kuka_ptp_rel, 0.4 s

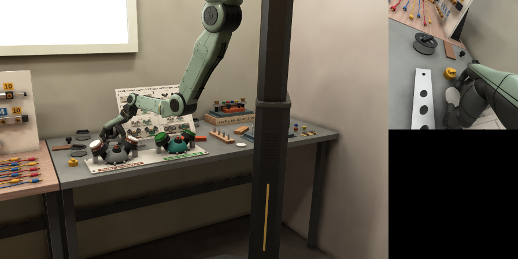R joints 33 25 66 21 -60 -38, 661 -281 -6, 0 0 -100, 100 -2 0, 27, tips 21 24 131, 22 87 130, 8 53 86, -14 48 76. Torso joints 705. Base. Camera -92 1337 568, 19 -94 -27, -98 -20 0

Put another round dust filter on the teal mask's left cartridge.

PTP_REL {A1 0.01, A2 0.06, A3 -0.22, A4 0.04, A5 0.13, A6 -0.08}
GRIP(11.2)
SET_thumb({thumb_x -0.6, thumb_y 2.6, thumb_z -1.4})
SET_index({index_x -0.5, index_y -1.0, index_z 0.6})
SET_middle({middle_x 0.0, middle_y 0.1, middle_z -3.4})
SET_ring({ring_x 0.0, ring_y 1.1, ring_z -3.3})
